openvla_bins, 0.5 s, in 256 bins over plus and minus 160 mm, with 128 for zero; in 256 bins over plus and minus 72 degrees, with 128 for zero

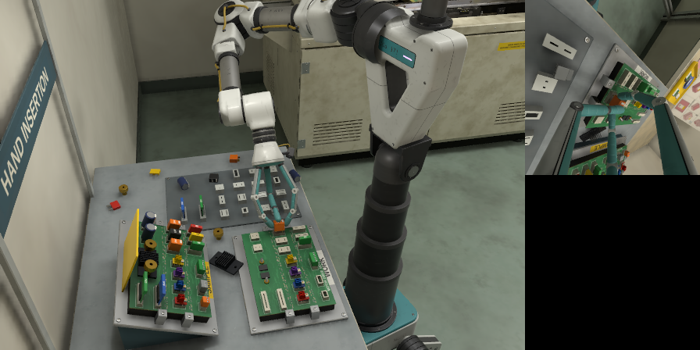R 38 119 1216, 15 99 0, 15 -2 -99, 25, tips 0 19 186, 18 8 200, -16 8 199. Base. Camera 892, -1 -79 -61

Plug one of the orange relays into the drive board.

128 130 131 128 128 128 20 128 130 128 128 128 128 128 128 128 128 128 128
